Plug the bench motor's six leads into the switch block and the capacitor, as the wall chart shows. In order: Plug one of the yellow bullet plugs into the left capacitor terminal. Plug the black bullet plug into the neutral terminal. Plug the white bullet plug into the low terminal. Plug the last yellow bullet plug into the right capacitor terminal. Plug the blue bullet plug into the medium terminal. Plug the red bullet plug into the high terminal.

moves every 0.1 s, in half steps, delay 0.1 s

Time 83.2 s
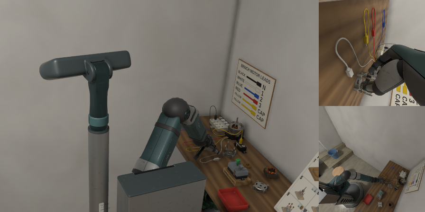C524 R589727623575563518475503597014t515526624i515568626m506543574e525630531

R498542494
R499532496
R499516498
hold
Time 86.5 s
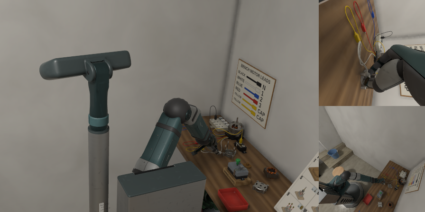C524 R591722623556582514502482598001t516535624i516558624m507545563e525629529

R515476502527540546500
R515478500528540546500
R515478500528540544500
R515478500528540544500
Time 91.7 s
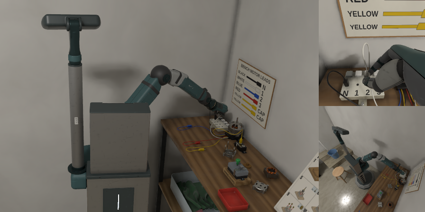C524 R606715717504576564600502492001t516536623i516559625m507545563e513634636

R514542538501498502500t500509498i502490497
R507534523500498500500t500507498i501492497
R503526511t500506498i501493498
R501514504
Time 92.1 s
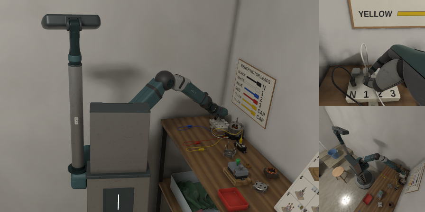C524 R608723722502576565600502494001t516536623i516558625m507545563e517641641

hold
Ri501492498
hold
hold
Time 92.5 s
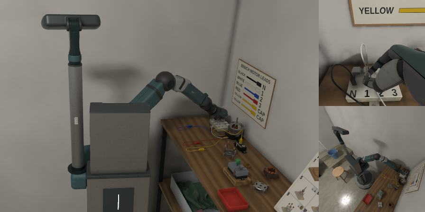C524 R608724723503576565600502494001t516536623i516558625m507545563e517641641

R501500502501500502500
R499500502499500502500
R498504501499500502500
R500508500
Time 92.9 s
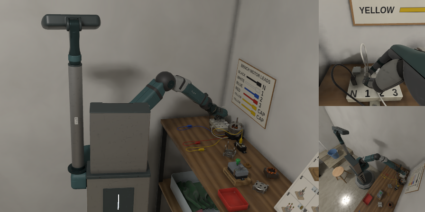C524 R608724723502576564600503494001t516536623i516558625m507545563e517641641

R500512500
R498512501
R498514501t500509498i501490497
R498518501t500511497i502488496
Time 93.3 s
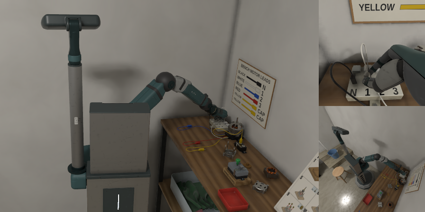C524 R608725723502576565600503493000t516536623i516558625m507545563e518642642

Rt500513496i502486495
Rt500515495i503484494
Rt500517494i503482493
Rt501518493i504481492
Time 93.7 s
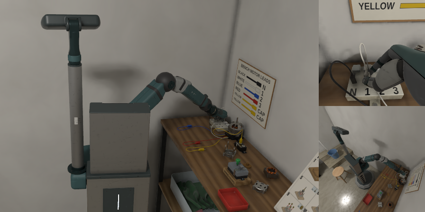C524 R608726723502576565600503493000t517537623i516558625m507545563e518642642

hold
R499508502490494501500t500516494i502483493
R501504502480486498500
R503502503471478494500t500514495i499484494
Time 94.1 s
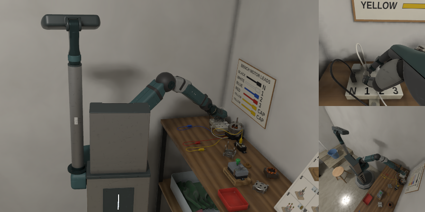C524 R608726723500580560600502498000t516537623i516558625m507545563e518643642

R502504501464470492500
R503504503460462487500i503485494
R504504505460456485500
R502504506464460484500
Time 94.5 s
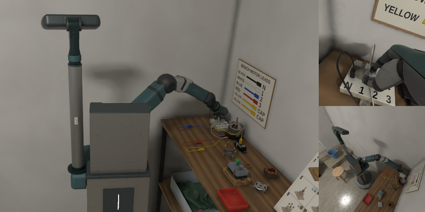C524 R608725723495594535597496525000t519537623i517558625m507545563e520646644

R499504504473466485500
R501506502483480493500
R500506500493492498500t498513496
hold
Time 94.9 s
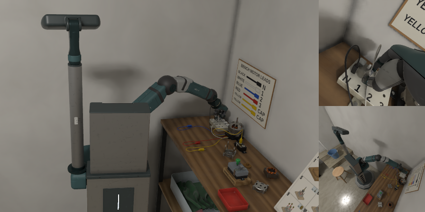C524 R608725723497598522591494541000t519537623i517558625m507545563e520647645

Ri502485495
Rt498517494i502482493
R501508498t500526488i504473487
R500512500t500527488i505472486
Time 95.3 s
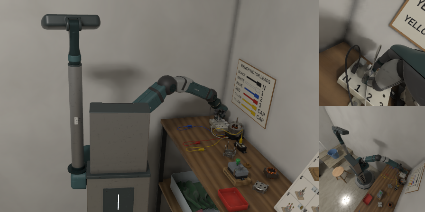C524 R608725723497598522591494541000t519537624i516558625m507545563e520647645

R500518500t501527487
R500522500i505471486
R499528498
R499534498
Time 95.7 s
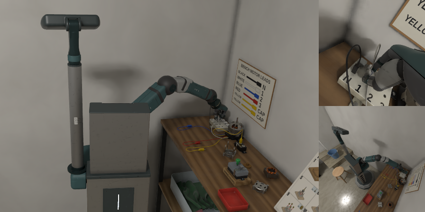C524 R608726724498597522591493541000t520539623i516559626m507545563e520648645

R499538498
R498540501
hold
hold
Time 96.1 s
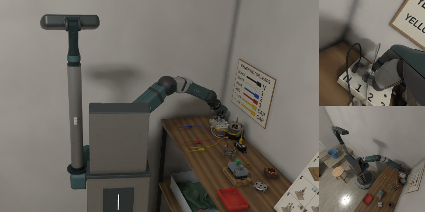C524 R608727723498597523591492541000t521541622i516560626m507545563e521648645

R498520501
R498504501t498523490i505469485
R500504500t497516494i503476490m500500502
R500504500t496501499i501492496m500499507
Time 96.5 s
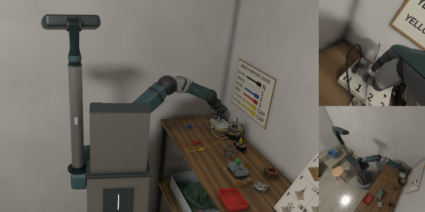C524 R608726724497598522591494541000t520540623i518560626m507545563e520648645

Rt495491502i497503499
Rt496490501i493505499m499498508
Rt497491502i496505500m499500506
R501500498t499495500m500500502
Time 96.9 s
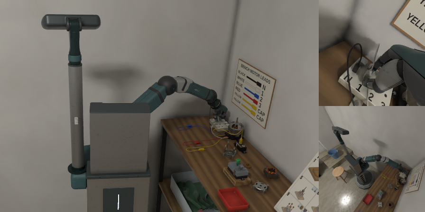C524 R608727724496598521591494541008t515530624i515563625m506543572e520648645

Rt500499500i500501500m500501502
R500500500
Rt500501500
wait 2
R499498502496494499500
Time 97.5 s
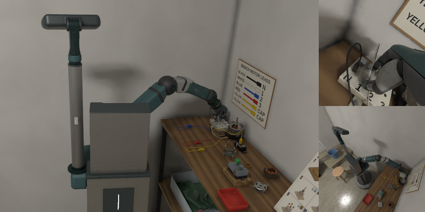C524 R608727723497598521591494541010t515529624i515564625m506544574e520648645

R499496504489488497500
R500496506485484498500
R498496507485482498500
R497496505485484498500
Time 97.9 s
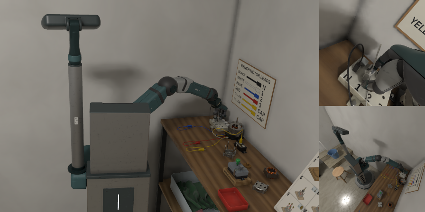C524 R608726724496599513587497550009t515529624i515564625m506544574e521650647

R497494503489488499500
R499498502494494500500
hold
hold
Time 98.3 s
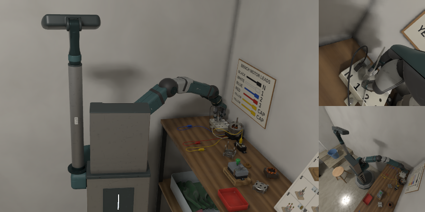C524 R608725724496600506583500556009t515529624i515564625m506544574e522652647

hold
Rt501505499i501495499m500500499
Rt500502500i500498500m500500501
Rt501507498i501494498m500500499
Rt500502501i500498501m500500501
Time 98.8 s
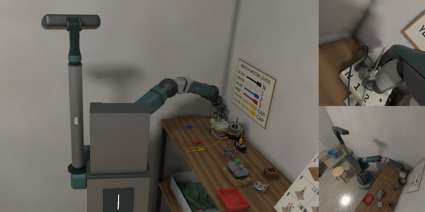C524 R608725724496600506583500556005t515532624i516562625m506544574e522652647

Rt500502501
Rt499501501i499504501
Rt499504500
Rt500505500
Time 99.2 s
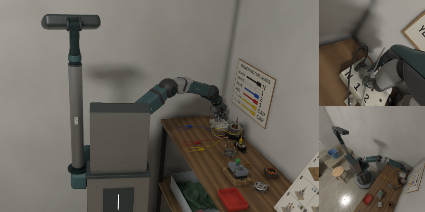C524 R608725724496600506583500556003t515534625i516561626m506544575e522652647

Rt500502500i500499500
Rt501507498i501491498m500500498
R500500500t502515494i503483495m500500497
Rt502520491i503479492m500500497
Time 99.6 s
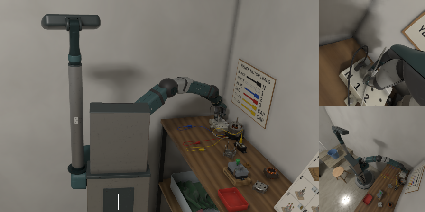C524 R608725724496600506583500556000t515538624i516561625m506544574e522652647

Rm500500497
Rt502519492i504480492m500500497
Rm500500497
Rm500500497
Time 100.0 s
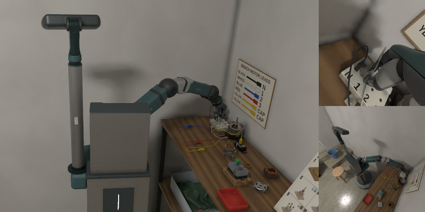C524 R608725724496600506583500556000t515539624i517560625m506544569e522652647

hold
Rm500500497
hold
R498500501m500500497
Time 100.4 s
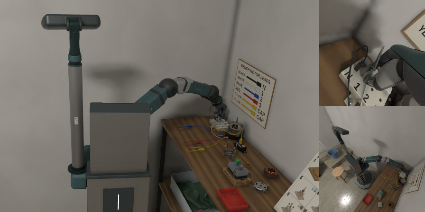C524 R608725724496600506583500556000t515539624i518560625m506544566e522652647

hold
Rm500501497
hold
hold
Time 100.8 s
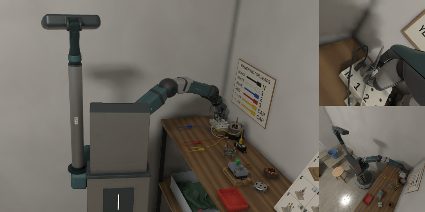C524 R608725724496600506583500556000t515539624i518560625m506545563e522652647

R498500499506508500500t503526488i502474487
R498502494515516500500t504527487i503472486
R498504492519518501500t504528487
R498506494517518501500
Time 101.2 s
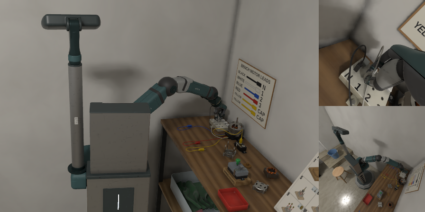C524 R607725724497599515588495548000t512539623i516559625m506545563e520648646

R499510496511512501500
R501514498502504501500
R502520499
R500526500
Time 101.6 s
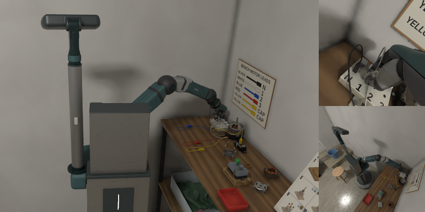C524 R608726724498598520590493543000t512539623i516559625m507545563e520647645

R498530501
R498534501
R498538501
R500536500
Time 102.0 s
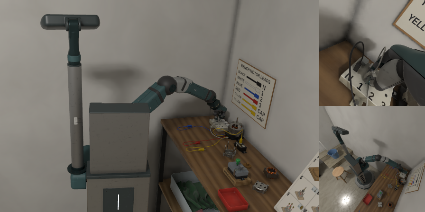C524 R608727724498598521590493543000t512539623i516559624m507545563e520648645

R499536498
hold
hold
R499524498
R499516498
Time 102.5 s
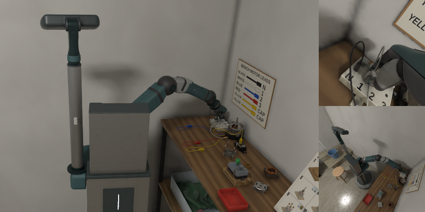C524 R608727724498598521590493543000t512539623i516559625m507545563e520648645

R499508498
R499500498
R499496498
R499494498
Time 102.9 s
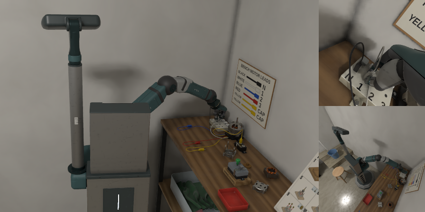C524 R608727724497598520590494543000t512539623i516559625m507545563e520648645

R499494498
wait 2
R499496498t506525489i504475489m500500501
Rt504512495i502486495m500501503
Rt503497500i499499500m500499508
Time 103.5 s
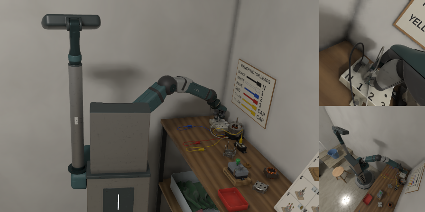C524 R607727724497598520590494543000t512539623i517559625m507545563e520648645

R498498501t502491501i498504500
Rt503491501
Rt502492501i499503500m500500502
Rt501497500i499502500m500500502
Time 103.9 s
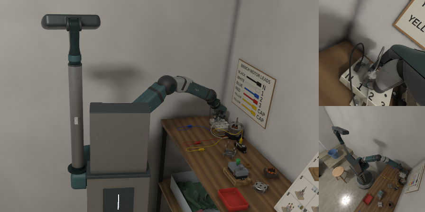C524 R607726724497598520590494543008t515530624i515563625m507544571e520647645

Ri500501500m500500502
R502500499t500501500i500499500m500500502
Ri500499500m500500502
hold
hold
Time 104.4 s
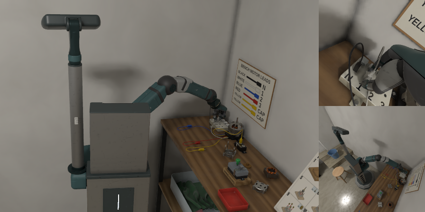C524 R608726724497598520590494543008t515530624i515563625m507544574e520648645

R500476494
R500448487t500496500i500504500
R492430481499496496500
R481428479495490491500
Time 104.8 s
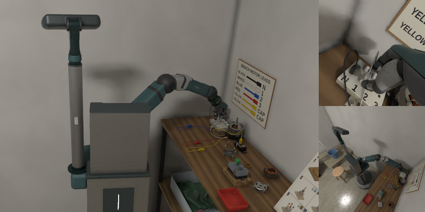C524 R607717721498598519589493544012t515528624i515566625m507544574e518643643

R462442470486476481500
R448460459479462471500
R452484446474456462500
R462502436471456459500
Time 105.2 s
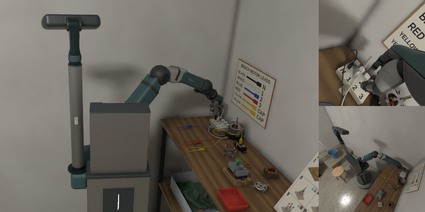C524 R598708712516598507573483566014t515526624i515567625m507544574e507629635

R468512430468458457500
R472512429468460457500
R472512427466460456500
R472514427463462455500
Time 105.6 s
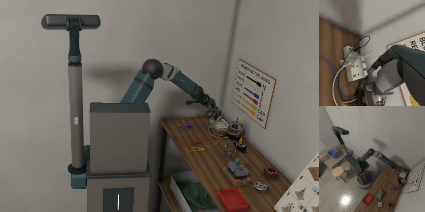C524 R593710696547588494543483589014t515526624i515567625m507544574e499621627

R475514430464466457500
R476514436468472462500
R482512449474478470500
R489508464481486479500
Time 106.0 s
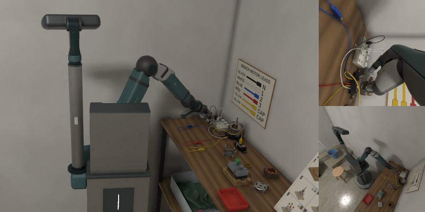C524 R588712683572568488519496598014t515526624i515567625m507544574e493617621

R496504480488492489500
hold
hold
hold
B497500502
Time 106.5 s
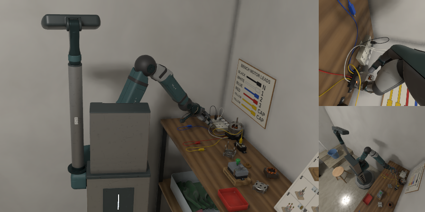C524 R588713680576564488516500599014t515526624i515567625m507544574e493617620

B488500508
B476500517
B464499525
B453499533
